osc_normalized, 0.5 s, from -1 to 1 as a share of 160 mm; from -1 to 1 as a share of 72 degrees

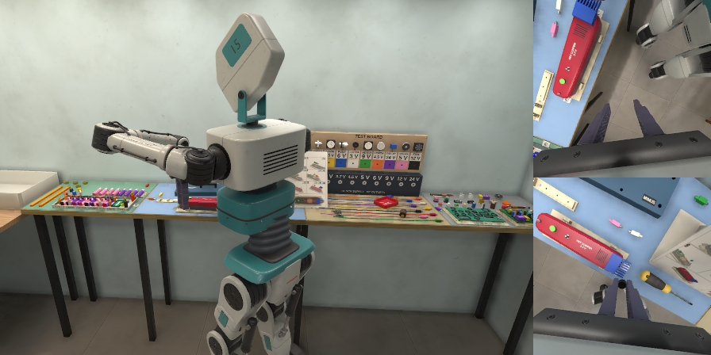R 321 -129 104, 0 -1 -100, -45 -89 1, 18. L 375 99 107, 0 0 -100, -96 27 0, 53. Base. Camera -737 791 712, 64 -69 -35, -73 -69 2

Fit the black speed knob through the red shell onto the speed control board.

[-0.001, -0.004, 0.000, 0.000, 0.000, 0.000, 1.00, -0.001, -0.004, 0.000, 0.000, 0.000, 0.000, 0.17, 0.000, 0.000, 0.020]
